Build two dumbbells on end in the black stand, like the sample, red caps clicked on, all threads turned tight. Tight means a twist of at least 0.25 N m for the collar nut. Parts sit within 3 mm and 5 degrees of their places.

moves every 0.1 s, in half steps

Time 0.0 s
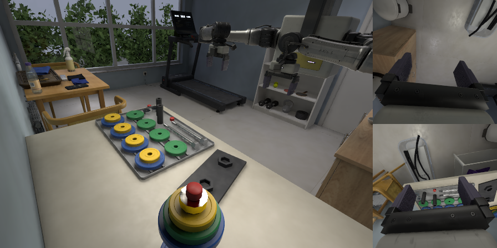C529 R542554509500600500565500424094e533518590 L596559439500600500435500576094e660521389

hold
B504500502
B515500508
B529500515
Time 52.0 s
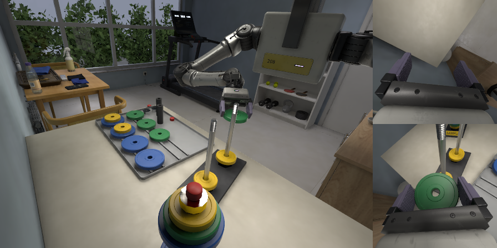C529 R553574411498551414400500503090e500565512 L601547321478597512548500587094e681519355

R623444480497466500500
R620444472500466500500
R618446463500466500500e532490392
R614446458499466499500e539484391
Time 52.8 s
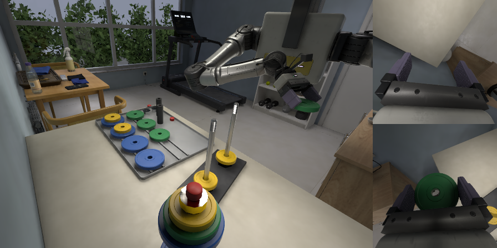C529 R603553393539550423411500454090e515556467 L601546321478597512548500587094e681519355

R597450444500470500500
R589454449499472499500
R573464458499478499500
R554478467499486499500
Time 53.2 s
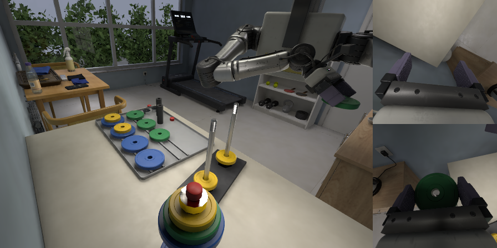C529 R621545382553551432421500438090e526546451 L601546321478597512548500587094e681519355

R534496477499492499500
R516506488
R504506496
hold
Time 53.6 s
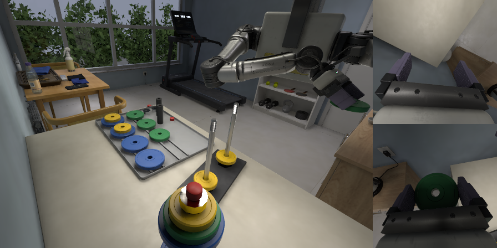C529 R625546380555550433423500436090e530545448 L601547321478597512548500587094e681519355

R499498499
hold
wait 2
B502500497
B510499487
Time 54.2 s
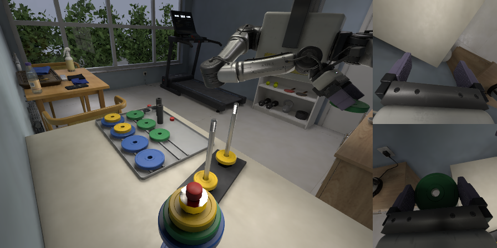C529 R624546380555550433422500437090e530546448 L600547321478597513549500587094e680519355

B521496472
B533494458
B543494446
B550494437
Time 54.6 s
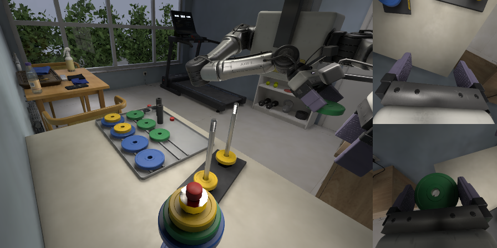C529 R596546372545550426414500448090e515546452 L564547317480597516561500580094e654519342

B556496431
B559499428
B559502427
B556505430
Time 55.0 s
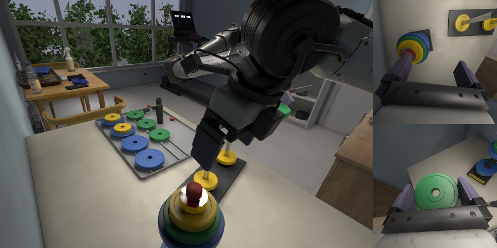C529 R553546362528550418405500468090e491546459 L509546316483597520576500564094e603519322

B551507436
B543508445
B533508456
B523507470
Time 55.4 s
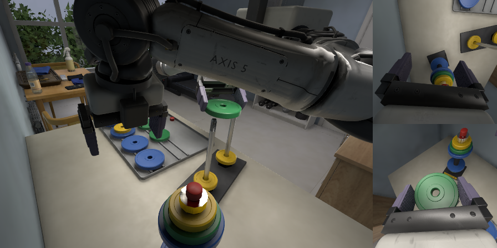C529 R523546359515550415401500483090e476546465 L473546320487597522586500552094e562519311

B512504484
hold
hold
hold
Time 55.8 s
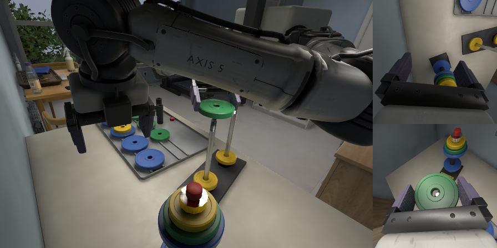C529 R521546360513550414401500485090e474546466 L470547321487597522586500550094e556519310

hold
hold
hold
hold
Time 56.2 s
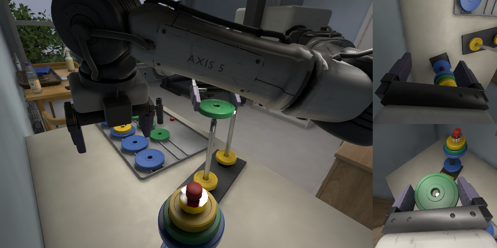C529 R521546359513550414401500485090e474546466 L470547321487597522586500550094e556519310

R500504500501500501500
R499510499503498500500
R499516499
R499518499
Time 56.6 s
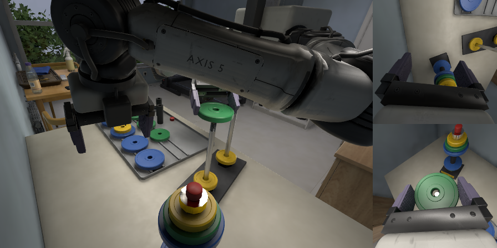C529 R520549359514551415401500484090e474546466 L470546321487597522586500550094e556519310

R500516500
R500512500
R499510501
R499508501
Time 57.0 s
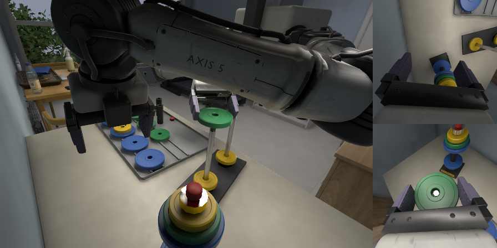C529 R520553359514551415401500484090e475548467 L470546321487597522586500550094e556519310

R500506500
R500504500
hold
hold
hold
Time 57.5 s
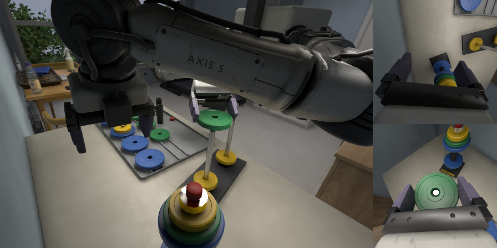C529 R520554359514551415401500484090e475549467 L470546321487597522586500550094e556519310

R500512500
R500532500
R500562500e514540512
R500582500e520554517
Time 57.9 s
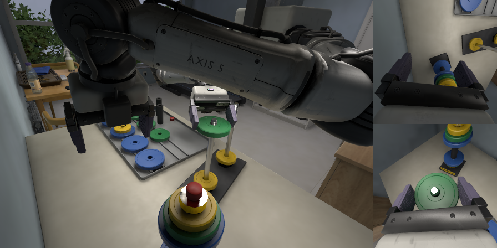C529 R521562359514551415401500484090e476554469 L470546321487597522586500550094e556519310

R499596501e523558519
R499598501500500500500e526556520
R499602501e526550517
R500600500e515528511
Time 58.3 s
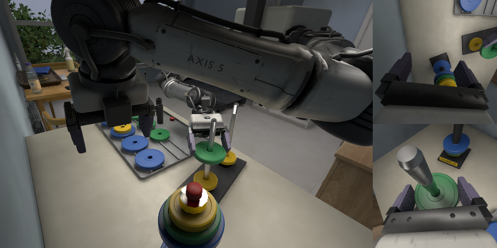C529 R520584359514551415401500484090e482566473 L470546321487597522586500550094e556519310

R499592501e512520508
R499578501
R500554503
R501532501
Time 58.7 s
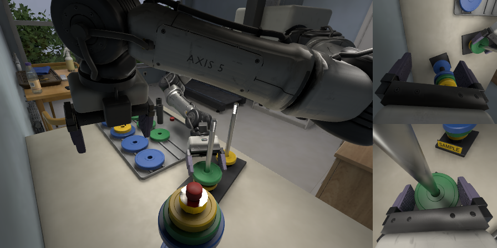C529 R521601359514551415401500484090e485571474 L470547321487597522586500550094e556519310

R499516501
R499506501
R499502501
R500502500500500500510
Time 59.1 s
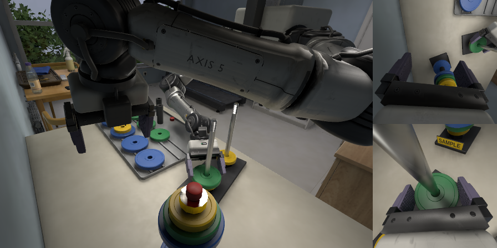C529 R520604359514551415401500484090e486572475 L470546321487597522586500550094e556519310

hold
hold
hold
hold
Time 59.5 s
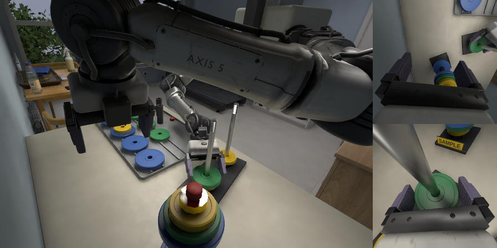C529 R521604359514551415401500484094e486572475 L470546321487597522586500550094e556519310

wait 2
R500500500
R500498500
R500492500
R500486500
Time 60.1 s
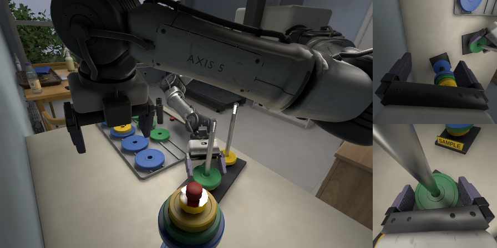C529 R521604359514551415401500484094e486572474 L470546321487597522586500550094e556519310

R500484500
R500484500
R500488500
hold
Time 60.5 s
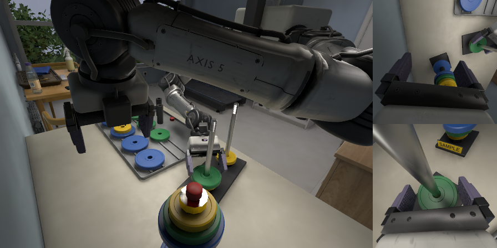C529 R521601359514551415401500484094e485570474 L470546321487597522586500550094e556519310

hold
hold
R498494513
R493484528
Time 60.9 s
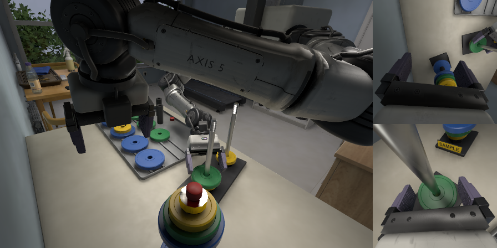C529 R520599361514551415401500484094e484570475 L470546321487597522586500550094e556519310

R488474552501504501500
R481470571500510500500e484512569
R466476590500520500500e494528595
R450488605500530500500e505536612
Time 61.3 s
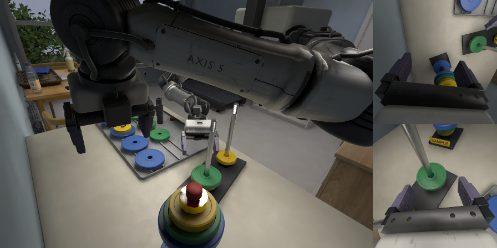C529 R514594378504552414400500495094e481572490 L470546321487597522586500550094e556519310

R438500610499534499500e516534621
R431510612499536499500e523530623
R431514612499538501500e528522620
R430516613499538501500e533514619
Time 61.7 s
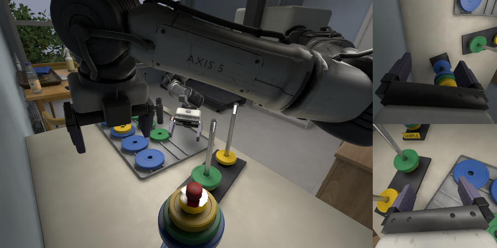C529 R500596402481551416402500522094e485578516 L470546321487597522586500550094e556519310

R430516613500538500500e537506615
R428516611500538500500
R431518609499536501500
R436524602499534501500
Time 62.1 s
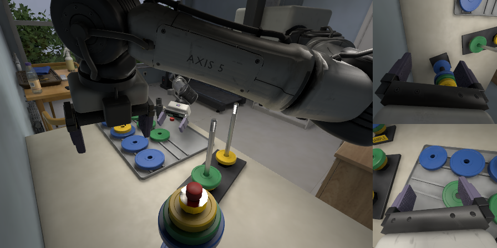C529 R485599426459550424412500548094e493578540 L470546321487597522586500550094e556519310

R450532581500528500500
R465538556500520500500
R482534530500510500500
R492526512500504500500
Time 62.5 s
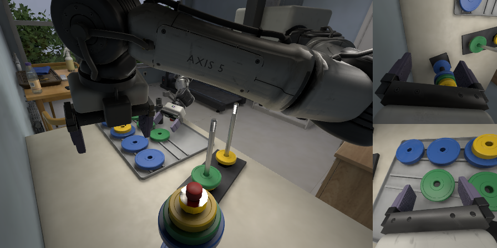C529 R478606437450550430419500558094e500577551 L470546321487597522586500550094e556519310

R497516503
hold
hold
hold
R500506500
